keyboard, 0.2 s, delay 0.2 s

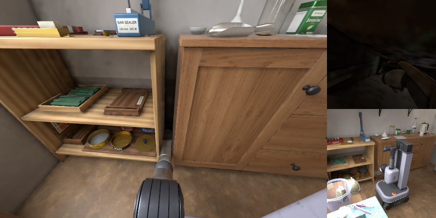R 72 769 670, 59 69 42, -55 -4 84, 0, tips 28 66 80, 24 92 102, 5 34 54, -9 31 49. Base. Head -86 35. Camera 817, 0 58 81, 100 0 0

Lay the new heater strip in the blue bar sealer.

> r1 B 0 2 0.0
